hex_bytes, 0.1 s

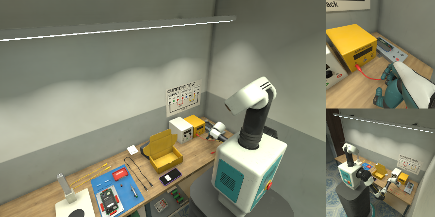R 342 925 1091, -43 90 9, 51 16 85, 13, tips 17 28 106, 17 66 108, 6 44 74, -10 40 66, -21 40 59. Base. Camera 999, -2 50 87, 100 4 0

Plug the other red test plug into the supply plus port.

7877B37E782B7EF724DF1800800800800800800800800800800800800800800800800800800
